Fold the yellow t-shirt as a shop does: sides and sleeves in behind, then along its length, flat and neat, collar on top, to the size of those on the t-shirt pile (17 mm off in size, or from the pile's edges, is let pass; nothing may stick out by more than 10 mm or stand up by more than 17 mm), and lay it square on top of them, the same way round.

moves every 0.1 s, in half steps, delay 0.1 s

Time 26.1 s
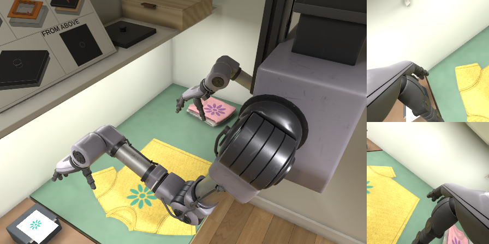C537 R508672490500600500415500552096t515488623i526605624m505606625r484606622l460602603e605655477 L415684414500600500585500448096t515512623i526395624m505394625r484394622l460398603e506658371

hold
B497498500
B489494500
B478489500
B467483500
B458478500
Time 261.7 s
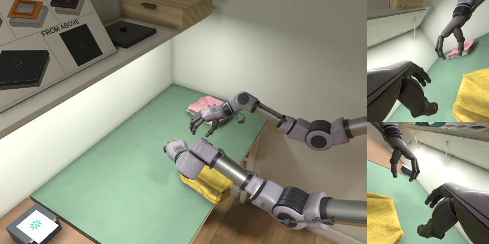C537 R521698493459591492411458482052t515514625i524580625m505581625r486581622l465581609e627672457 L497698454488591540524542413049t514485624i523421625m505421625r486421622l465420609e578671376

R531474509498494499500t500498500i500502500m500502500l500502500 L503474468501506498500t501503500i500497500m500497500r500497500l499497500
R524478509i500501500m500501500r500501500 L502476471r500498500
R517486507500496500500 L503486482500502500500t500502500
R511492505 L503492490500502500500
R505496504
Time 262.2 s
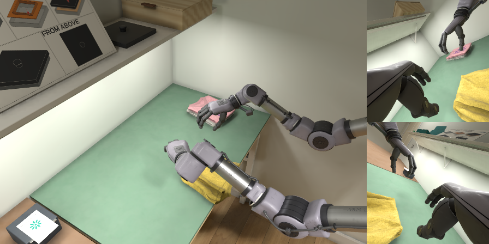C537 R528692495459591490412458479055t515512625i524582625m505582625r486583622l464583609e631675460 L498692447490591541522542412055t515488624i524418625m505418625r486418622l464417610e577674371

hold
hold
R505500497 L503500497
R510500495499500502500 L509500492502500501500l500501500
R519502491 L517502486
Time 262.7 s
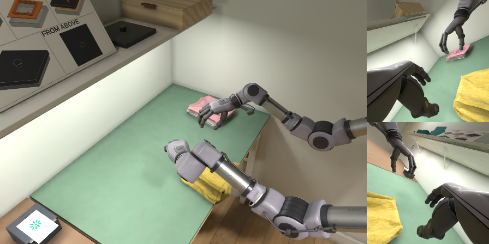C537 R529692495459591490412458479055t515512625i524582625m505582625r486583622l464583609e632676460 L499692446490591541521542412055t515488624i524418625m505418625r486418622l464417610e577675371

R527504485499500504500r500499500l500499500 L525504480504500501500t500499500m500501500r500501500
R537504482498500506500i500499500m500499500 L533506474506500502500
R546508478498500508500t500501500m500498500r500498500l500499500 L539508468508500500500l500501500
R551510476497500510500t501505500i500498500m500499500r500499500l500499500 L544510465510500501500i500501500
R553514476497500512500t500501500m500499500r500499500 L546512466512502503500t500499500i500502500m500501500r500501500
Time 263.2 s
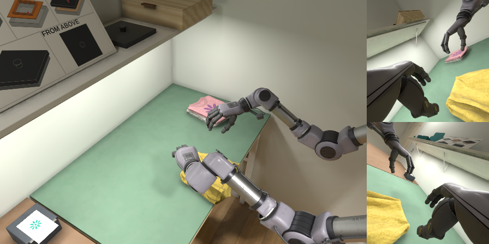C537 R538693490454588489414453479054t515512625i524581625m505581625r486581622l465582609e640684456 L507693440489588546521547414054t515488624i524418625m505419625r486419622l465419610e584684365

R553516476497500512500t500503500i500498500m500499500l500499500 L546516464512502503500t500496500
R551518476497500512500t500499500r500499500l500499500 L546518466512500502500t500499500m500501500r500501500l500501500
R549518477496500513500m500499500r500499500 L543520467514500502500t500497500i500502500m500501500r500501500
R549520477495498515500t500500499m500499500r500498500l500499500 L541520466516500503500t499500500i500501500r500501500
R549522477495498515500m500499500r500499500 L541522468516500503500m500501500r500501500l500501500
